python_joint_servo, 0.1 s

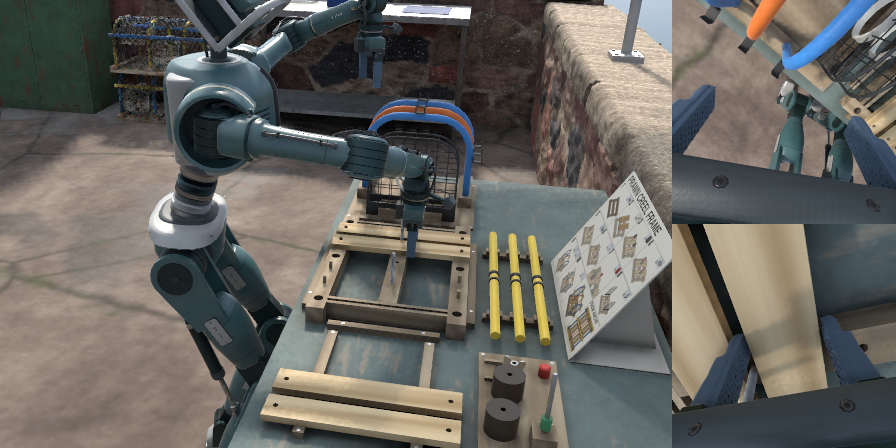R joints 87 19 -110 82 90 -68 75, 490 -71 48, 0 0 -100, -20 -98 0, 61. L joints 115 69 -88 102 -75 113 -128, 400 363 359, 0 -1 -100, 26 -97 1, 110. Torso joints 400. Base. Camera 260 -1588 826, 2 90 -43, 100 -2 2
right.servo_j([1.521, 0.334, -1.926, 1.438, 1.569, -1.195, 1.316])
right.gripper.move(0.061)
left.servo_j([2.009, 1.199, -1.528, 1.775, -1.301, 1.972, -2.241])
left.gripper.move(0.110)
torso.move(0.400)
base.move(0.000, 0.000, 0.000)

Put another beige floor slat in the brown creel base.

right.servo_j([1.531, 0.341, -1.920, 1.451, 1.574, -1.206, 1.319])
